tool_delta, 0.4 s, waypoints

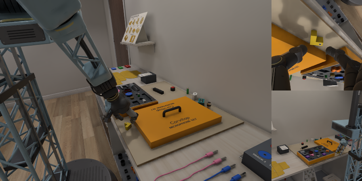R -86 427 654, 20 90 39, -88 -1 47, 45, tips 0 -36 176, 30 123 159, 0 33 178, -30 122 159. Base. Camera 1242, -3 39 92, 100 9 0

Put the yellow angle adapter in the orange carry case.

R511500518500500500495t500503499i500501499m500497499r500501499 B500500500
